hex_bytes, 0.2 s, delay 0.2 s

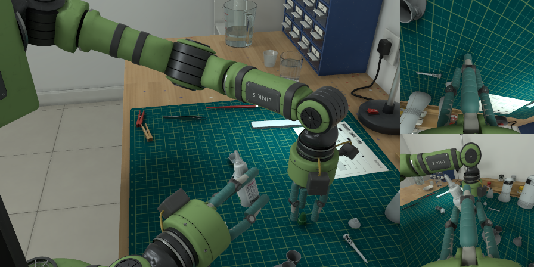R 69 431 472, 69 -6 72, 63 -45 -64, 42. L 193 587 574, 0 100 0, -84 0 54, 32. Camera 623, -1 57 82, 100 1 0

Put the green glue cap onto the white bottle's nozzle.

800800800800800800A0C80080380C800800800B0D
